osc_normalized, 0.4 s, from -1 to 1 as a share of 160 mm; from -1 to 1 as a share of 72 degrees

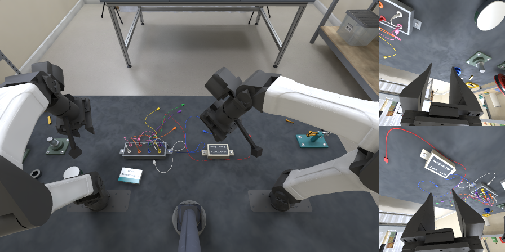R 239 -110 122, 27 25 -93, -71 70 -2, 45. L 246 351 124, 33 8 -94, -25 97 0, 45. Head 0 54. Camera -87 0 635, 58 0 -81, 0 -100 0

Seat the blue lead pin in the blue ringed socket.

[-0.004, -0.071, 0.009, -0.005, 0.037, -0.003, -0.19, 0.000, 0.000, 0.000, 0.000, 0.000, 0.000, -0.19, 0.000, 0.000]
